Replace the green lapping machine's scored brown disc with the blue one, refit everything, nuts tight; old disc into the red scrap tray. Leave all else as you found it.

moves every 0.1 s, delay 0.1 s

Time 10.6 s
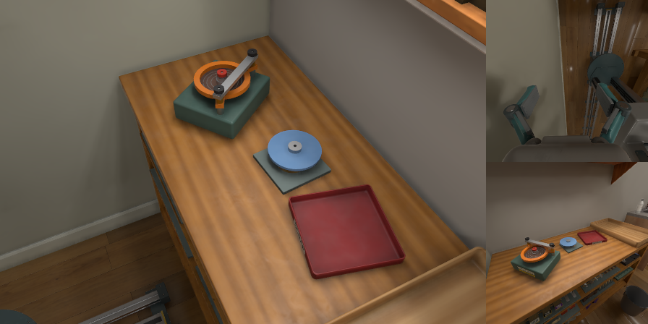C548 R303684500500600500543500410096e300634476

hold
B504500500
B514500500
B529500500
B542500501
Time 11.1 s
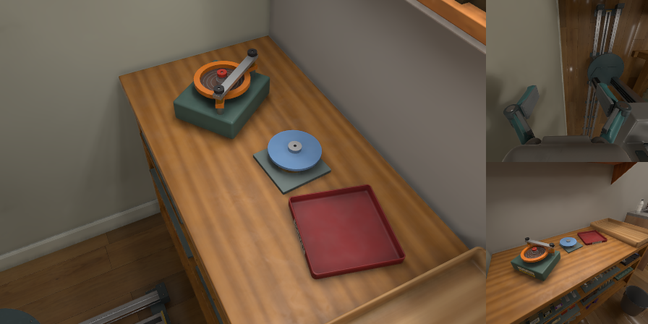C548 R308684502500600500543500410096e305634479

B553500501
B559500501
B562499501
B560499501
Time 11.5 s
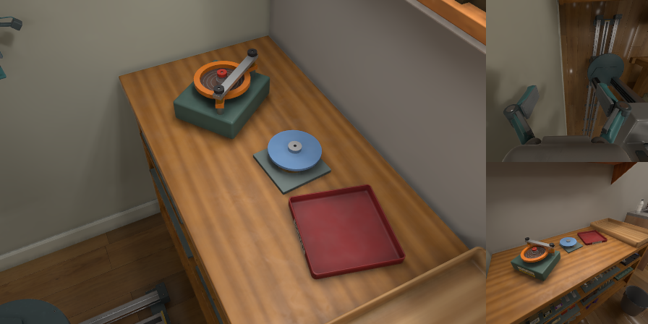C548 R330684513500600500543500410096e327634489

B556500501
B548500501
B537500500
B523500500
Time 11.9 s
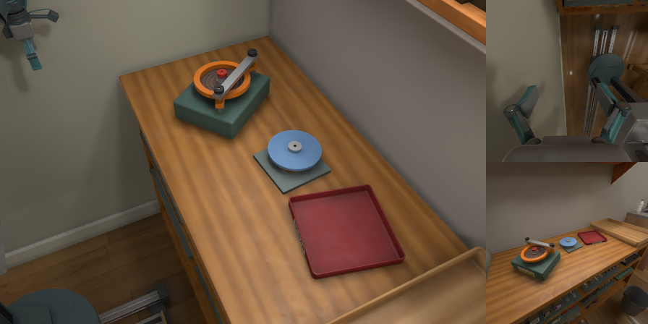C548 R347684522500600500544500410096e342634497

B509500500
hold
hold
R500499500 B501500500
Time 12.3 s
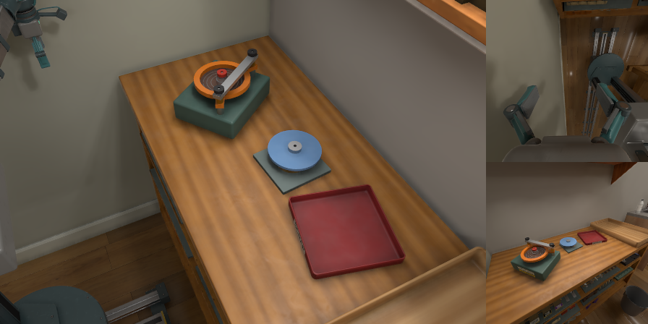C548 R350684523500600500544500410096e348634500

R503497500500501500460
R511492498500503500460
R523487494500507500460
R541484490500515500460
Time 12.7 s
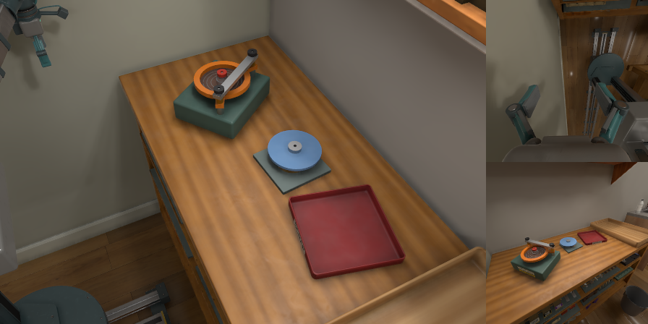C548 R354681523500600500540500408083e351632499

R556485486500523500461
R566486484500533500500
R569488483500539500500
R570490483500544500500
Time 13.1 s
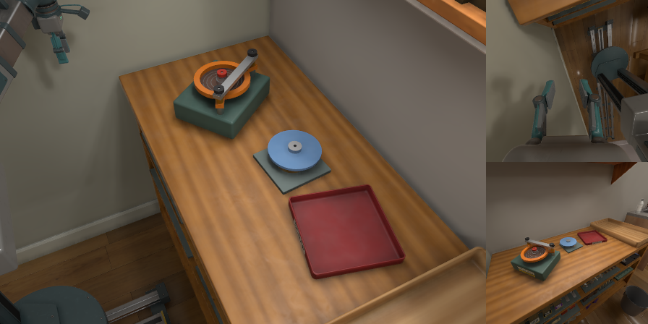C548 R372677518499600500512500401044e363629496

R571491483499546499500
R571492482499546499500
R571492482499546499500
R571493483500546499500
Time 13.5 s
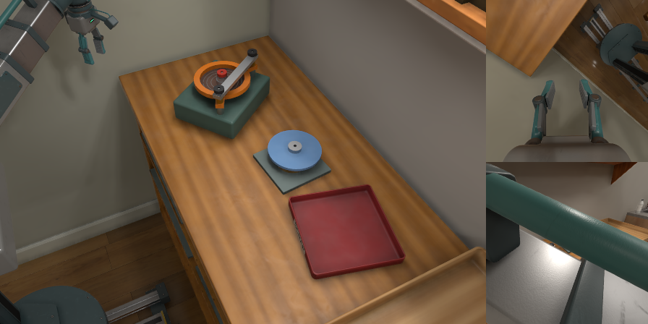C548 R397673512499600500458500409044e384626491

R571493483500547499500
R571494483500546499500
R571495483500546499500
R571496483500546499500
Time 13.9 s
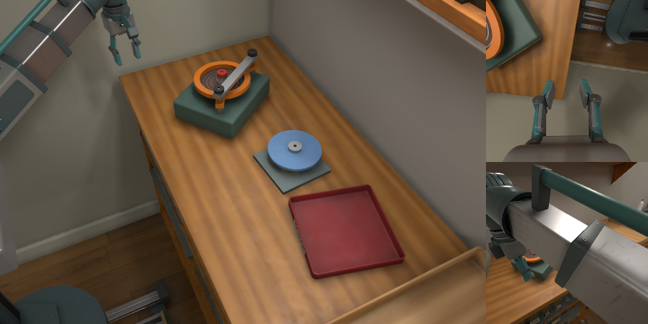C548 R426671504500600500412500453044e411623486

R571497483500546500500
R571497483500546500500
R571498483499546500500
R571499483499546499500
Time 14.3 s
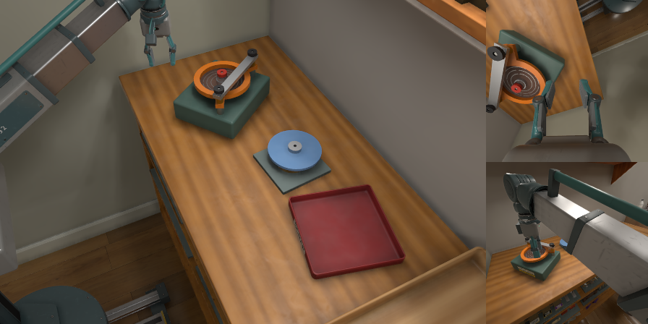C548 R448670499499600501400499501044e428621483

R570500483499545499500
R566502483500541499500
R559505485500534499500
R545508489500525499500
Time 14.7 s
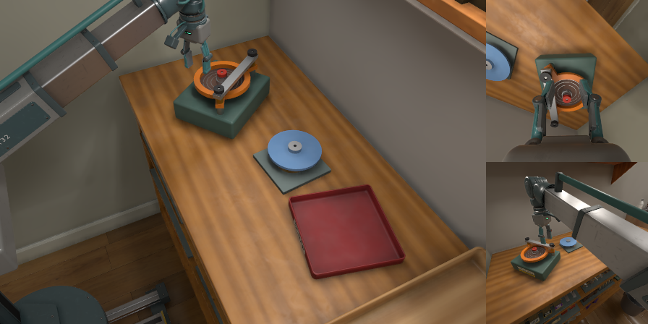C548 R472670493500600500414500552044e451621479

R531509493500517499500
R517508496500510500500
R507507498
hold
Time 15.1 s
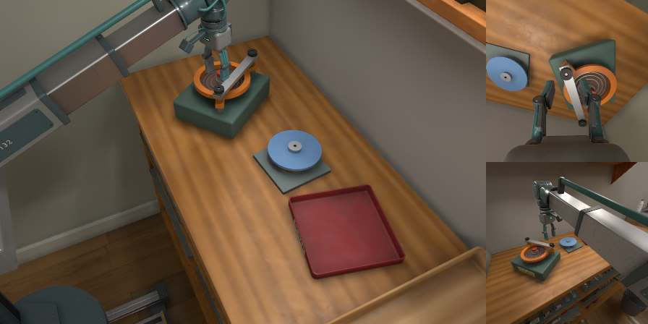C548 R483673490500600500427500568044e463623476

hold
hold
R500501500
hold
hold
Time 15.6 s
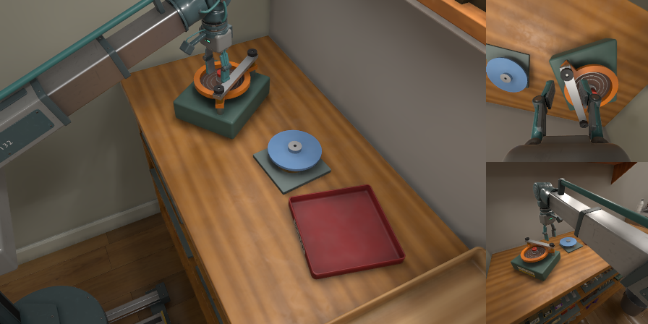C548 R483674490500600500427500568044e463624476

hold
R500509500
R500519501
R500528501
R500530500
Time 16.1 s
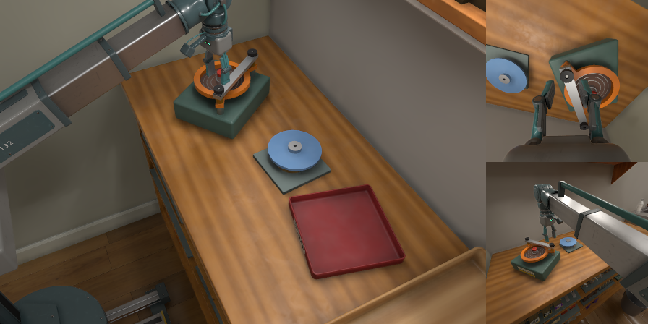C548 R483677490500600500427500568044e463626476

R500525500
R500516500500500499460
R500508500500500499460
R500504500500500500460
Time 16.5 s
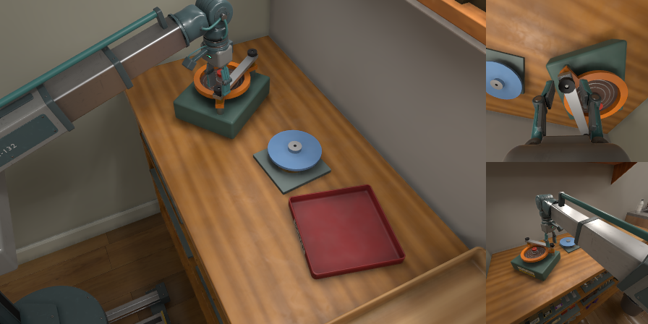C548 R483686490500600500427500568044e463634476

hold
R500500500500500500463
R500500500
hold
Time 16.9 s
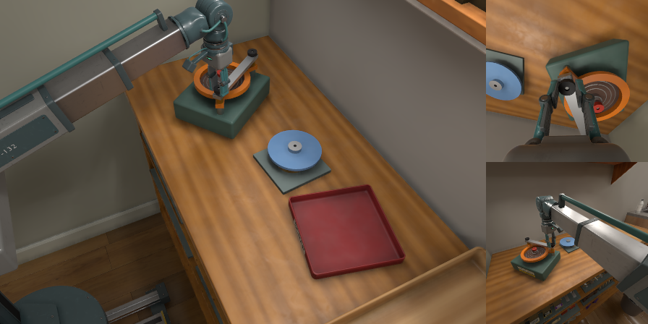C548 R483687490500600500427500568028e463635476

hold
hold
hold
R500500500500491500500
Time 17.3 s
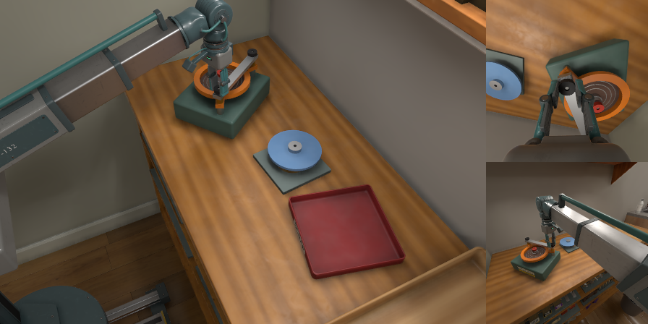C548 R483687490500600500427500568028e463635476

R500500500500480500500
R500500500500461500500
R500500500500445500500
R500500500500434500500
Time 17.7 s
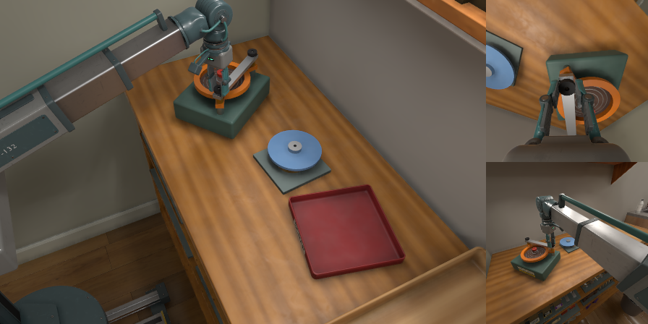C548 R483687490500600500410500543028e463635476

R500500500500430500500
R500500500500428500500
R500500500500428500500
R500500500500428500500
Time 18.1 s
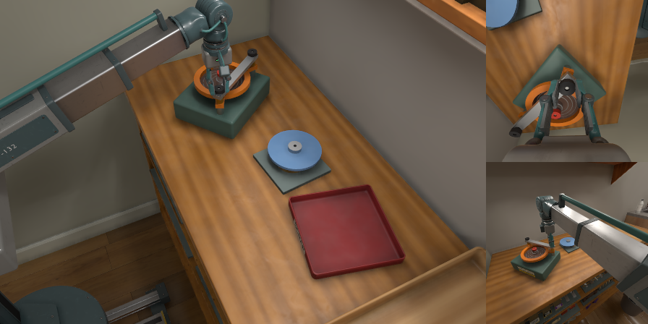C548 R483687490500600500408500461028e463635476

R500500500500429500500
R500500500500429500500
R500500500500429500500
R500500500500428500500
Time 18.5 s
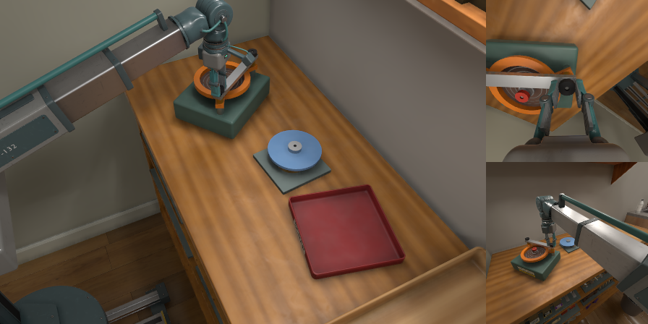C548 R483687490500600500471500404028e463635476

R500500500500428499500
R500500500500428499500
R500500500500428500500
R500500500500429500500
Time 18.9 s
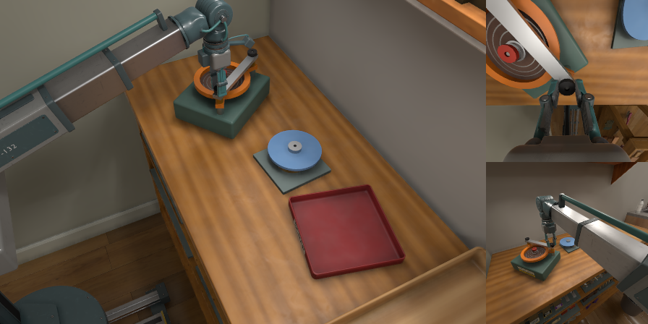C548 R483687490500600500555500417028e463635476

R500500500500429500500
R500500500500429500500
R500500500500428500500
R500500500500428500500
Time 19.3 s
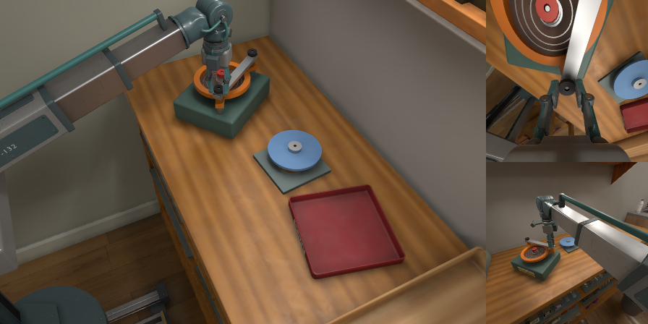C548 R483687490500600500599500488028e463635476

R500500500500428499500
R500500500500428499500
R500500500500428500500
R500500500500429500500
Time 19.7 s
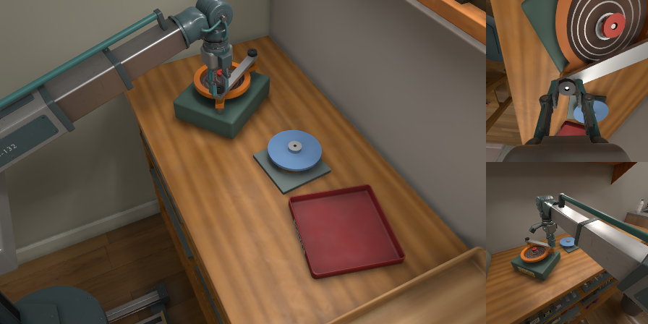C548 R483687490500600500564500577028e463635476

R500500500500429500500
R500500500500429500500
R500500500500432500500
R500500500500450500500
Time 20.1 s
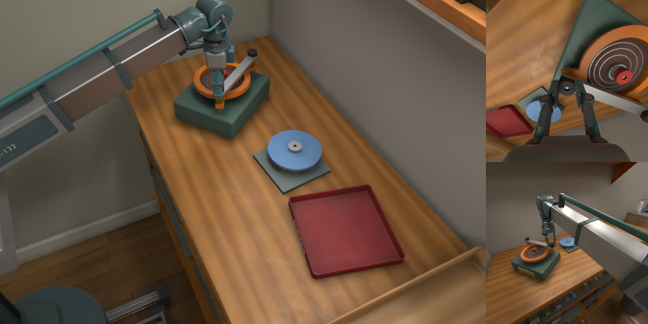C548 R483687490500600500494500600028e463635476

R500500500500471500511
R500500500500491500500
R500500500500505500500
R500499500500529500500
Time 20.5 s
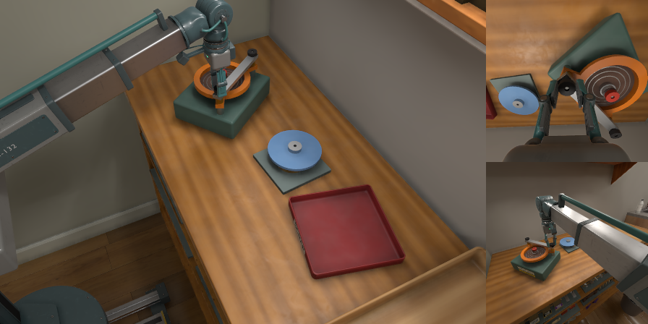C548 R483687490500600500461500592036e463635476

R500500500500551500500
R500500500500566500500
R500500500500572500500
R500500500500573500500
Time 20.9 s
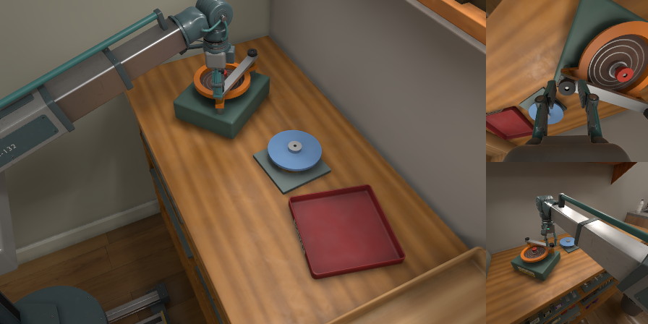C548 R483687490500600500520500598039e463635476

R500500500500574500500
R500500500500573500500
R500500500500573500500
R500500500500573500500
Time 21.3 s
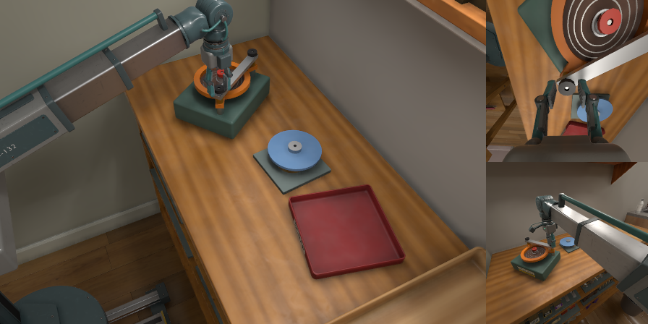C548 R483686490500600500589500545039e463635476

R500500500500574500500
R500500500500574500500
R500500500500574500500
R500500500500573500500
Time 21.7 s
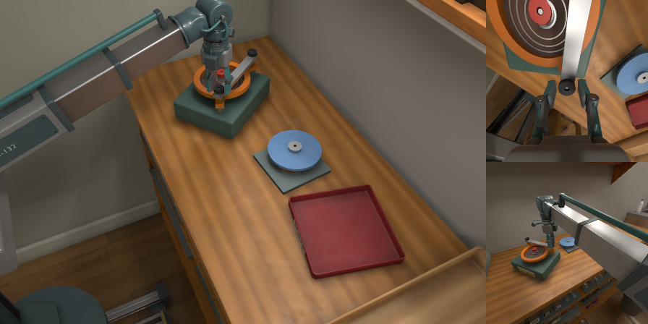C548 R483686490500600500591500458039e463635476

R500500500500573500500
R500500500500573500500
R500500500500573500500
R500500500500573500500
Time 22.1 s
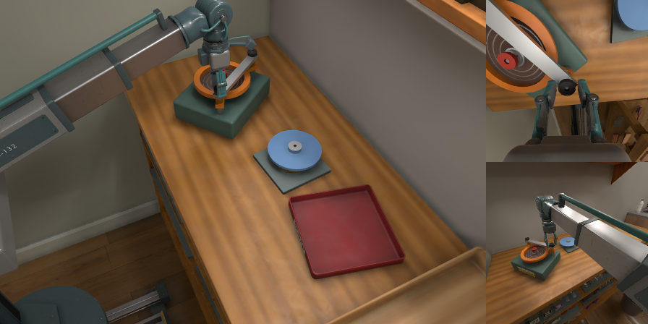C548 R483686490500600500524500403039e463635476

R500500500500574500500
R500500500500574500500
R500500500500574500500
R500500500500573500500
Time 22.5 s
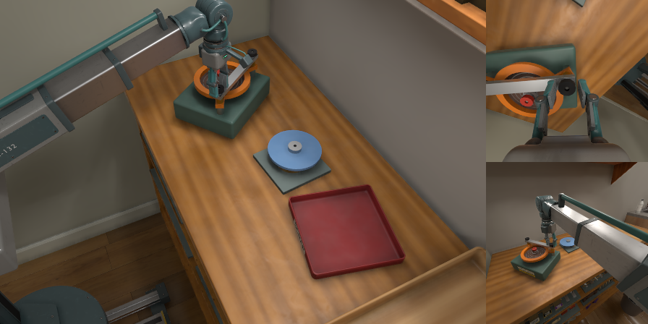C548 R483686490500600500439500421039e463635476

R500500500500573500500
R500500500500573500500
R500500500500573500500
R500500500500574499500
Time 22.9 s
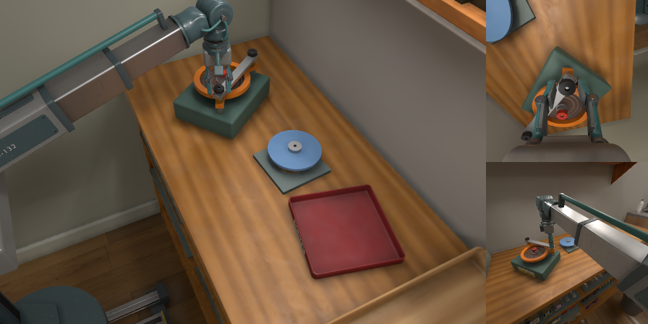C548 R483686490500600500400500498039e463635476

R500500500500570499461
R500500500500549500500
hold
R500500500500507500500
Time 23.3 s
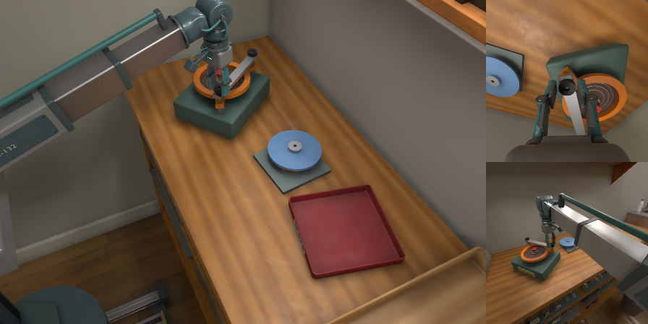C548 R483686490500600500425500566032e463635476

hold
hold
hold
hold
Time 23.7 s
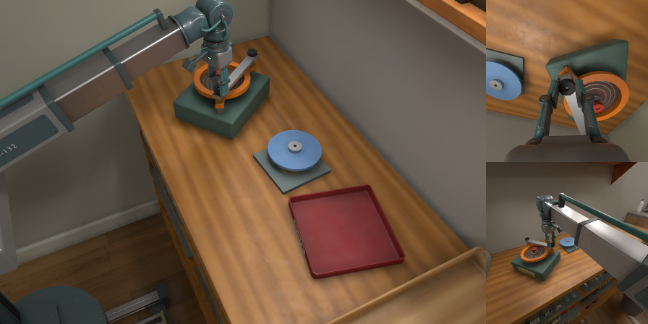C548 R483686490500600500427500568028e463635476

R500500500500475500500
R500500500500450500500
R500500500500432500500
R500500500500428500500
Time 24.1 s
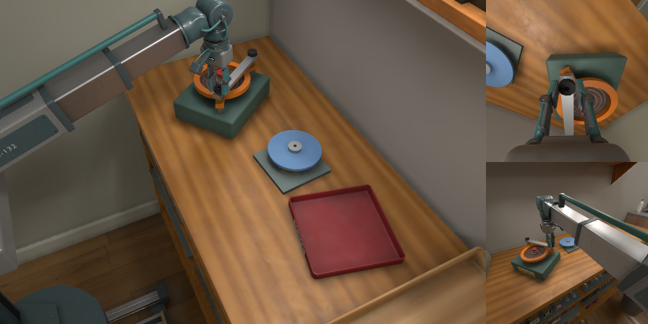C548 R483686490500600500407500538028e463635476

R500500500500427500500
R500500500500427500500
R500500500500427500500
R500500500500426500500
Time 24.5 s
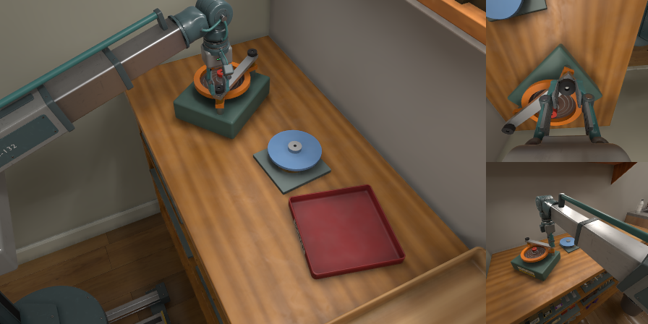C548 R483686490500600500412500452028e463635476

R500500500500426500500
R500500500500426500500
R500500500500427500500
R500500500500427500500
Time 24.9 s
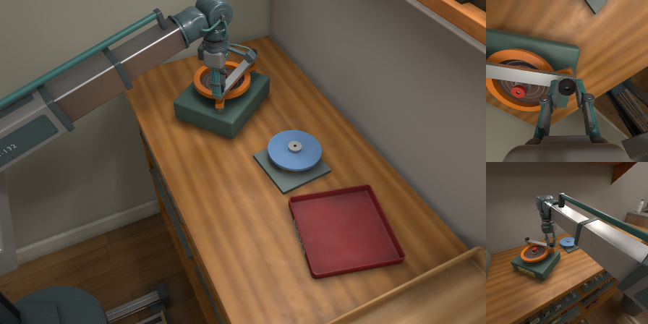C548 R483686490500600500483500401028e463635476

R500500500500427500500
R500500500500426500500
R500500500500426500500
R500500500500426500500
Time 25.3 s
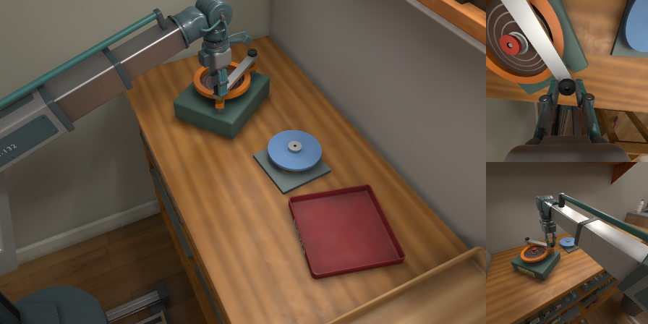C548 R483686490500600500567500425028e463635476

R500500500500427500500
R500500500500427500500
R500500500500427500500
R500500500500426500500
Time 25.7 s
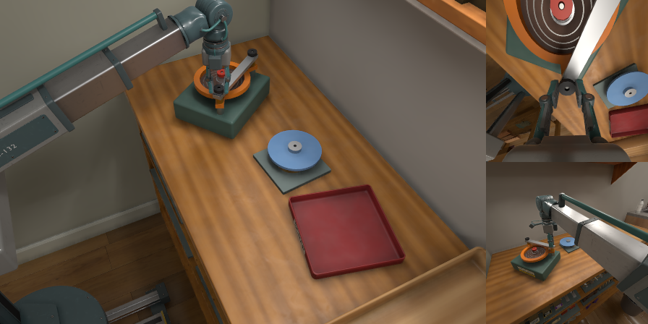C548 R483686490500600500599500517028e463635476

R500500500500426500500
R500500500500426500500
R500500500500427500500
R500500500500427500500
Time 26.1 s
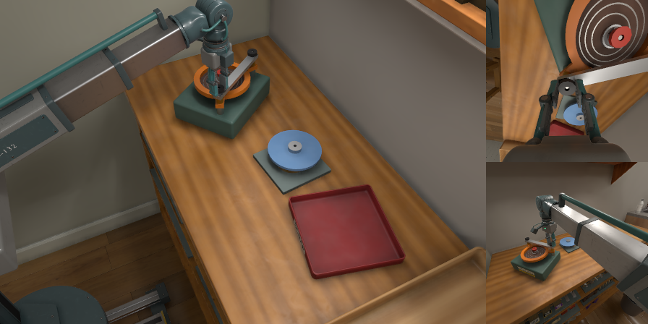C548 R483686490500600500557500582028e463635476

R500500500500427500500
R500500500500430500500
R500500500500449500500
R500500500500471500510
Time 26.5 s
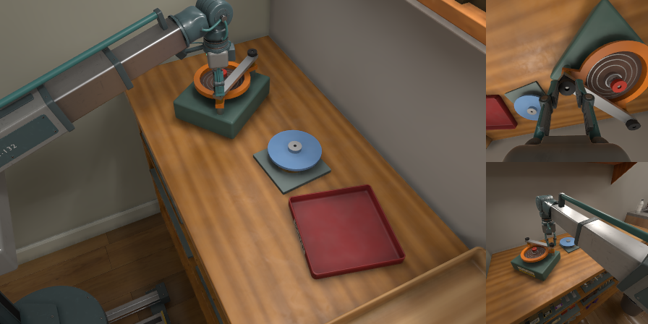C548 R483686490500600500475500597028e463635476

R500500500500491500500
R500500500500505500500
R500500500500528500500
R500500500500551500500
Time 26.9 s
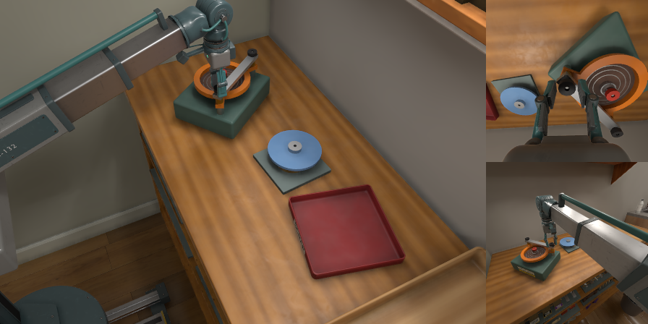C548 R483686490500600500465500594039e463635476

R500500500500566500500
R500500500500572500500
R500500500500573500500
R500500500500574500500
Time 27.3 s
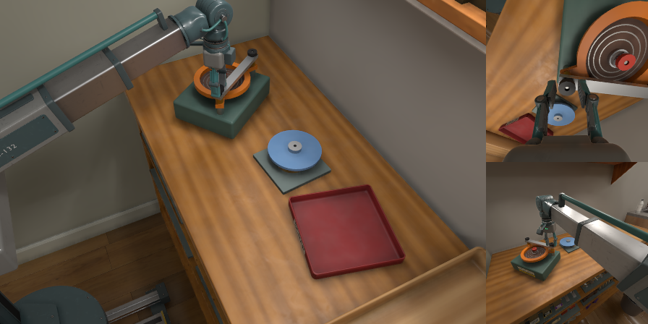C548 R483686490500600500541500591039e463635476

R500500500500574500500
R500500500500573500500
R500500500500573500500
R500500500500573500500
